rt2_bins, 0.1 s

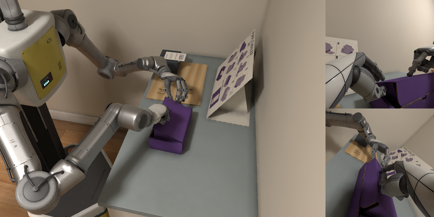R 588 -42 900, 16 23 -96, 30 92 27, 0, tips 27 85 102, 31 119 131, 6 44 69, -11 40 64. L 617 122 898, 23 -79 -57, -82 15 -54, 17, tips 16 -35 133, 25 -64 134, 8 -72 135, -10 -77 131. Base. Camera 773 -782 1689, -17 72 -68, 97 22 -1

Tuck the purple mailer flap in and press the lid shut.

0 128 128 127 128 128 128 255 128 128 128 128 128 128 128 128 128 128 128 128 127 144 133 128 131 128 186 128 129 128 128 127 128 128 128 128 128 128 128 128 128 128
